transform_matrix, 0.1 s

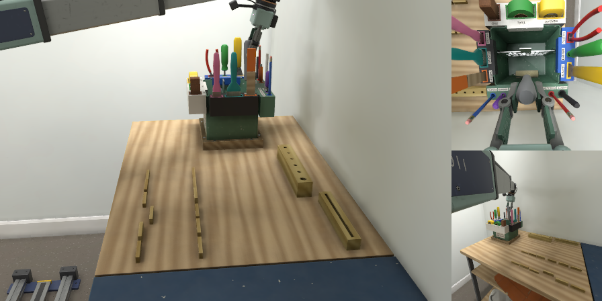R 845 482 279, -29 0 -96, -2 100 1, 25. Base. Camera 638 -889 560, 9 91 -41, 100 -9 0
matrix: -0.956 -0.018 -0.292 0.845 -0.019 1.000 0.000 0.482 0.292 0.005 -0.956 0.279; gripper: 0.025
base: 0.000 0.000 0.000

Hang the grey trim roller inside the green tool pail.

matrix: -0.956 -0.019 -0.294 0.844 -0.019 1.000 -0.001 0.482 0.294 0.005 -0.956 0.272; gripper: 0.000
